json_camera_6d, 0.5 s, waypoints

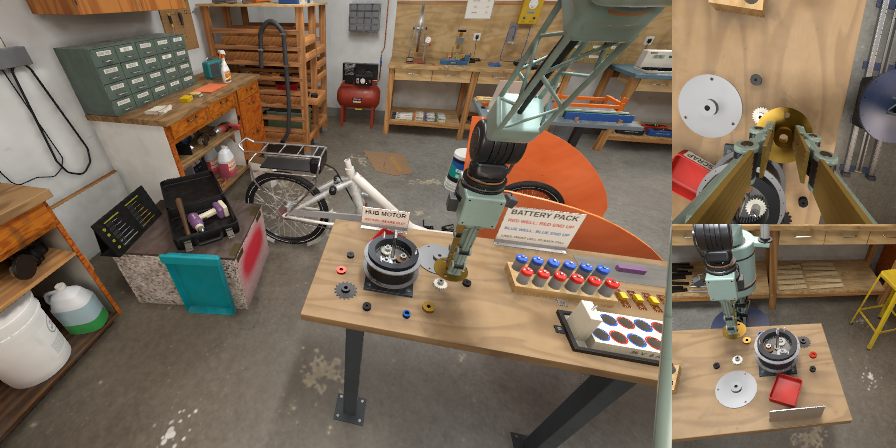R 320 103 816, -1 79 61, -21 59 -78, 29. Base. Camera 732, 0 -80 -60
{"arm": {"position": [0.320, 0.103, 0.816], "rotation": [0.978, 0.138, -0.159, -0.210, 0.594, -0.776], "gripper": 0.029}, "base": [0.000, 0.000, 0.000]}

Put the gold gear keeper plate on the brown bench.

{"arm": {"position": [0.380, 0.203, 0.843], "rotation": [0.979, 0.123, -0.165, -0.206, 0.592, -0.779], "gripper": 0.000}, "base": [0.000, -0.001, 0.000]}
